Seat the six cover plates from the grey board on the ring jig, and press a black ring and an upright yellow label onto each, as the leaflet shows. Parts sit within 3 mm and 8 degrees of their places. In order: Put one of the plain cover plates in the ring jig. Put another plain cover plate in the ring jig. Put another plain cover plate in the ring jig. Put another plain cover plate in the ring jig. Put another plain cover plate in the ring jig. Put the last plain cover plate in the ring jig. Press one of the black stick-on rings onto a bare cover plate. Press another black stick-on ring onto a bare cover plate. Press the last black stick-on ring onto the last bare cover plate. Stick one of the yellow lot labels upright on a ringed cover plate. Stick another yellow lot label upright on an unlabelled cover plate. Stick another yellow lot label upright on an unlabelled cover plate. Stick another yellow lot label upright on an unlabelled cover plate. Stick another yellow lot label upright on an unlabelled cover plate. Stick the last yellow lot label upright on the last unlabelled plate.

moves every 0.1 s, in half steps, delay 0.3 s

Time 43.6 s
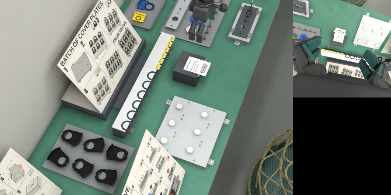C557 R537844546501600501456501410112e640739585

hold
B500500503
B500500509
B500500518
B500500528
R498500496 B500500538
B500500545
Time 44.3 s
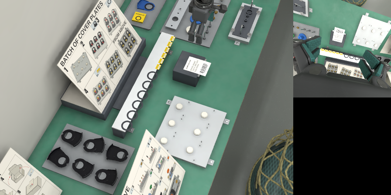C557 R536844543500600500457501410112e639739584

B500500553
B500500560
R499500497 B500500566
B500500571
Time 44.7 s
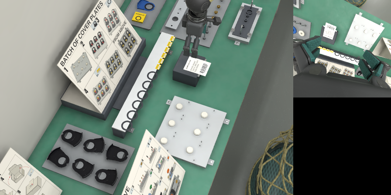C557 R528844525500600500468501405112e627739579

B500500575
B500500578
R501500498 B500500580
B500500580
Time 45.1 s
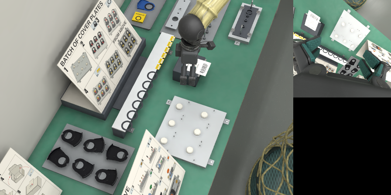C557 R521844493500600501489501401112e607739567

B500500581
B500500579
B500500576
B500500573
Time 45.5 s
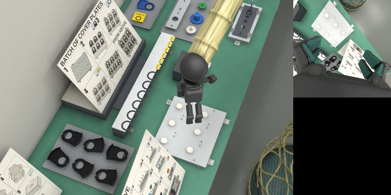C557 R521845454500600501513501401112e587739547

B500500569
B500500563
B500500556
R501498503 B500500549
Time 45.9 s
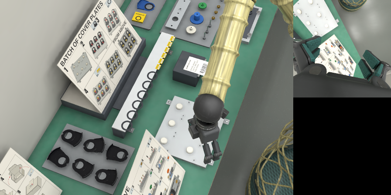C557 R530845419500600501535501406112e572739523

B500500541
B500500533
R499500502 B500500524
B500500514
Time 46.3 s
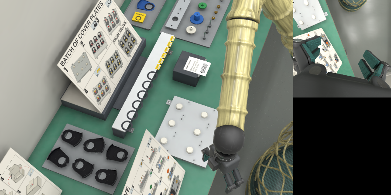C557 R541844395500600501550501413112e566739504

R498500503
hold
hold
hold
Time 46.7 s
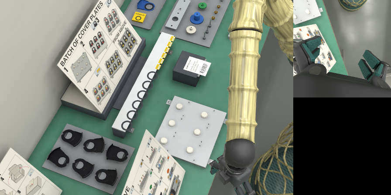C557 R546845387500600501555501417112e563739496

R497500501
R480500509500504500500
R459502516500510500494
R431504527500514500500
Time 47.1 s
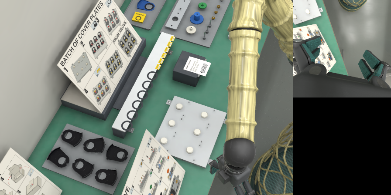C557 R545845387500600501555501417112e563739496

R408504537500518500492e473516528
R394504544500522500500e468520532
R389506548500524500496e470520528
R388506545499524502500e471518524
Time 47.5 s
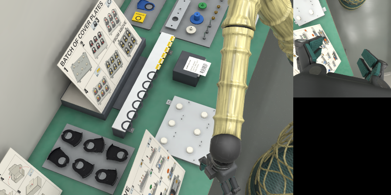C557 R534845392500600501548501413104e561740499

R388506545501522503496e471520520
R388506545502522501500e472522515
R388506545500524500496e473524513
R388504545499524502500e472524511
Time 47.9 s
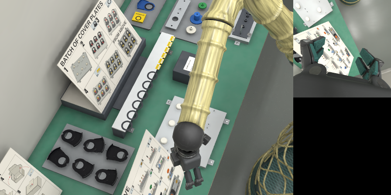C557 R510846402500600500532500405095e554744505

R388504545501524503496e470526507
R388506545501524503500e467528503
R388508545501524503496e467530500
R394512544499522502500
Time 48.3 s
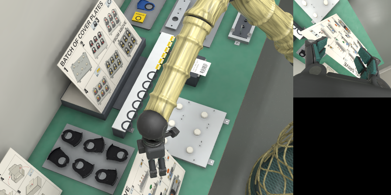C557 R485848413501600500515500401086e547750508

R402518539500522500493
R411528536502524501500
R420538530501522503500
R432548525501518503500e468540491
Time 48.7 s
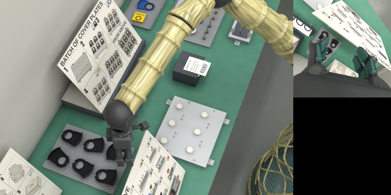C557 R462850423501600500497500400077e540757509

R443558523499514502500
R452572519499508502500
R461582513
R473590509e468546491
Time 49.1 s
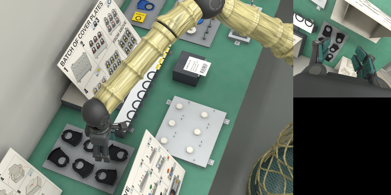C557 R445859430501600500482500402073e532765506

R482600505e469548492
R491610504e471548489
R498616499e472548485
R501614498e474548486
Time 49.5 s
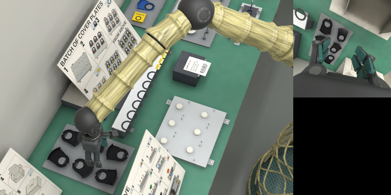C557 R437878433500600500480500402073e525775504

R501604498e476546485
R502576501e481536488
R501546498e490524494
R501522498
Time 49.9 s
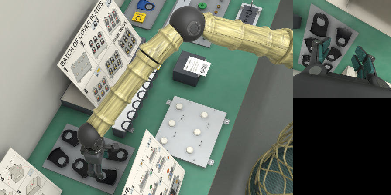C557 R436903433500600500480500402073e519786501

R503510499
hold
hold
hold
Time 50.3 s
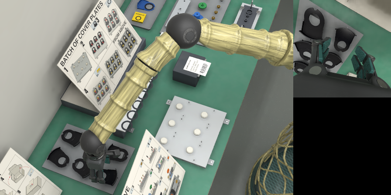C557 R436913433500600500480500402073e516793499

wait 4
R501498498
R502498497
hold
hold
hold
R499512502
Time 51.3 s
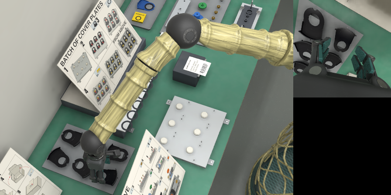C557 R437913433500600500480500402073e516793499

R499526502
R499534502
R497530501
R500526500
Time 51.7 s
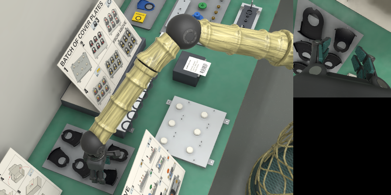C557 R437915433500600500480500402073e516793499

R501522498
R501512498
hold
R502498501
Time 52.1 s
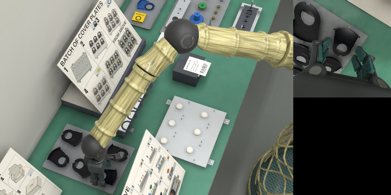C557 R436921433500600500480500402073e514797497

R502498501500500500481
hold
hold
hold
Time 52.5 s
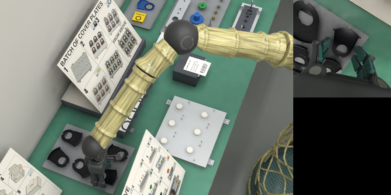C557 R436922433500600500480500402073e514798497

hold
R501500498500500500494
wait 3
R502478501
R502452501e509474513
R502426501e514464516
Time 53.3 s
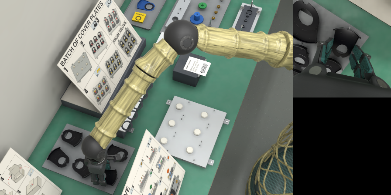C557 R436922433500600500480500402059e514798497

R502418504e518458516
R512430522502502501500e518456528
R523452546
R539476577500504500500
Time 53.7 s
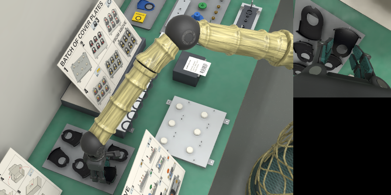C557 R436913433500600500480500402059e516793499

R550492600499506497500
R556500609501506498500e528460594
R556500609501506498500
R558500603501506498500
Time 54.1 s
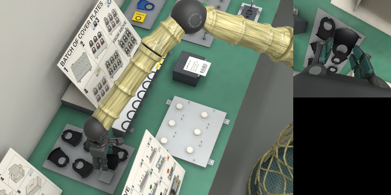C557 R441902443499600500478500402059e521782509

R561500598501506498500
R566500579501506498500e539466565
R572500562503506499500e539468551
R576500544503506499500
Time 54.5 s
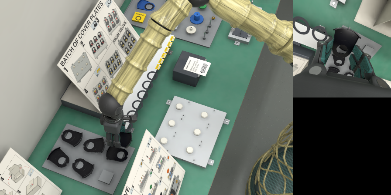C557 R453903467500600499474499404059e528773529

R579500524501504498500
R586498502501504498500
R591500487501506498500e534458484
R597500469501506498500e529458469
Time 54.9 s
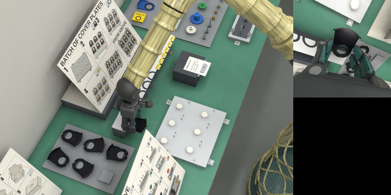C557 R469903481499600500469499405059e537765541

R601500453501506498500e529458454
R604500440500506500500e530458438
R606500434500506500500e531460429
R607502433e530462422
